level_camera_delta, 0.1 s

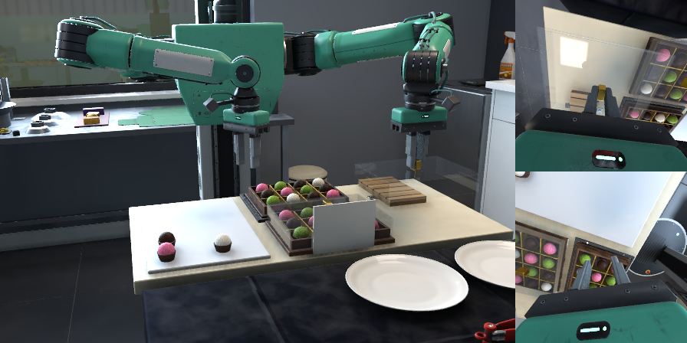R -30 318 1198, 1 100 -1, -69 1 72, 39. L 348 310 1137, -1 100 0, -96 -1 -26, 14. Base. Camera 1205, -1 28 96, 100 2 0

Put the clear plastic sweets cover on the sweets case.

R450488497500500501500 L456489519500500500486 B500500500
